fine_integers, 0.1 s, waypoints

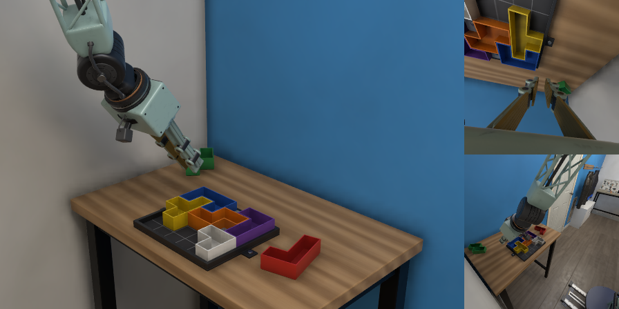R 903 439 100, 63 7 -78, -12 99 -1, 19. Camera 127 -513 607, 64 67 -37, 72 -69 0
90320,43900,9964,-1460,24562,419,1902

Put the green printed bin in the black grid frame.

94147,49113,10700,-4892,24570,1799,1900
